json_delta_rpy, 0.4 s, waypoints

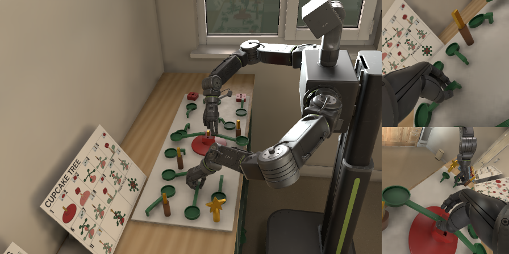R 471 -3 102, -8 3 -100, -1 100 4, 27, tips 13 19 105, 20 59 105, 6 59 105, -9 34 56, -18 33 50. L 501 290 43, 0 0 -100, -100 -1 0, 7, tips 13 -27 104, 19 -46 105, 5 -47 105, -8 -33 51, -17 -33 46. Base. Camera 249 1221 991, 22 -79 -57, -97 -21 -8

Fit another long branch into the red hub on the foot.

{"right": {"position": {"x": 6.1, "y": -43.7, "z": 23.0}, "thumb": {"thumb_x": 0.2, "thumb_y": 0.4, "thumb_z": 0.0}, "index": {"index_x": 0.0, "index_y": -0.3, "index_z": 0.0}, "middle": {"middle_x": 0.0, "middle_y": 0.1, "middle_z": 0.0}, "ring": {"ring_x": 0.0, "ring_y": 0.0, "ring_z": 0.2}, "little": {"little_x": 0.3, "little_y": 0.0, "little_z": 0.0}}, "left": {"position": {"x": 0.1, "y": -15.4, "z": 29.7}, "grip": 0.00, "thumb": {"thumb_x": 1.9, "thumb_y": -14.9, "thumb_z": -5.0}, "index": {"index_x": -1.5, "index_y": 7.9, "index_z": -3.0}, "middle": {"middle_x": 0.1, "middle_y": 8.0, "middle_z": -3.0}, "ring": {"ring_x": 0.0, "ring_y": -0.6, "ring_z": -2.2}, "little": {"little_x": -0.6, "little_y": -1.8, "little_z": -3.0}}, "base": {"forward": 0.1, "left": 0.0, "turn_left": 0.0}}
